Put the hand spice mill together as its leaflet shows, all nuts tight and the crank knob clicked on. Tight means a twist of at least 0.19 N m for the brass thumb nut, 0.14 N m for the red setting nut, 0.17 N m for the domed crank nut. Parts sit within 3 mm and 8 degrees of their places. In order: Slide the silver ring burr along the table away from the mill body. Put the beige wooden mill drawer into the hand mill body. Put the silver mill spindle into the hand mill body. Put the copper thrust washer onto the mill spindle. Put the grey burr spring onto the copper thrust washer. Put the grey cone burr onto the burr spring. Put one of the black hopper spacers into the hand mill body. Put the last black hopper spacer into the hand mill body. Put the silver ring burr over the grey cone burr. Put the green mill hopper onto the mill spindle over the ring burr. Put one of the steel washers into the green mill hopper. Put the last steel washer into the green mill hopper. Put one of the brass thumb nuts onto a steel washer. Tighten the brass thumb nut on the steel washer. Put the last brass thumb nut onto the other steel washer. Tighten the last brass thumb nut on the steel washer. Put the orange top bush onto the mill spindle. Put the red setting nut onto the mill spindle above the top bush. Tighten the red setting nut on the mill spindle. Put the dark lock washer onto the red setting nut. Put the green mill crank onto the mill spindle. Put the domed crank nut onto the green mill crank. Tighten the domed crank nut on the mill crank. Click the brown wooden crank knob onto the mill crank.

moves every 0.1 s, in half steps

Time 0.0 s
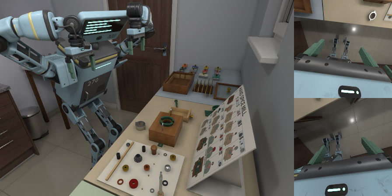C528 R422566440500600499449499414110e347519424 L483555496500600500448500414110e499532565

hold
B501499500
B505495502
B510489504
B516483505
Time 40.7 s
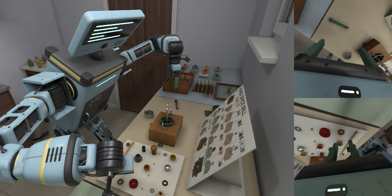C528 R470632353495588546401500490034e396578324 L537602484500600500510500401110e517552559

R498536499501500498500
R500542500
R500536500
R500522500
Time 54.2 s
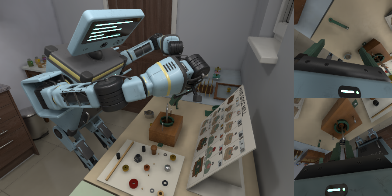C528 R526594413472588538419500442016e469561373 L537602484500600500510500401110e517551559

R487500516
R477502528e490494484
R473502537e491494485
R476502532e493496489
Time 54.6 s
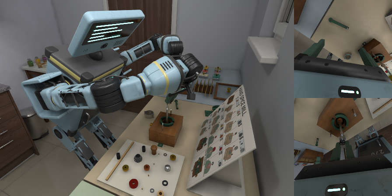C528 R522594420472588538419500442016e467560370 L537602484500600499510500401110e517552559

R485500521501498498500
R491510511
R497518503
R500524500
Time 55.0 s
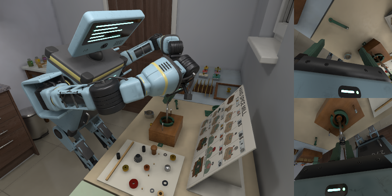C528 R520597422472588538419500441016e467561369 L537602484500600499510499401110e517552559

R500528500
R501538498
R501546498
R501560498
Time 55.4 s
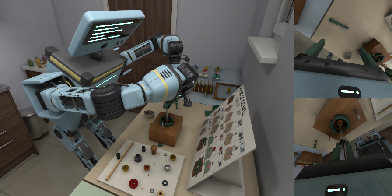C528 R520606422472588538419501441016e467565367 L537602484500600499510500401110e517552559

R500572500e498530490
R500568500
R500558500
R500548500
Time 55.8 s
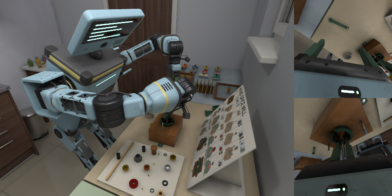C528 R520620421472588538419500441016e467571366 L537602484500600500510500400110e517551559

R500534500
R500518500
hold
hold
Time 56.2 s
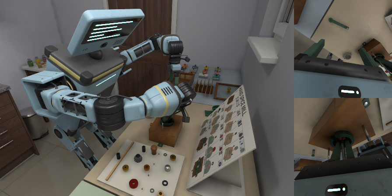C528 R520623421472588538419500441016e467574366 L537602484500600500510500400110e517551559

R500500500500500500510
R500500500500500500507
hold
hold
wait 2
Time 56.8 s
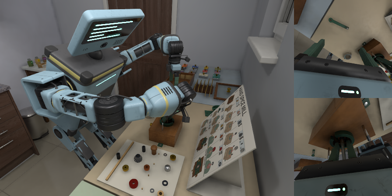C528 R520623421472588538419500441023e467574366 L537602484500600499510500401110e517551559

R501484498
R505464494
R515438481
R521422468500500500528
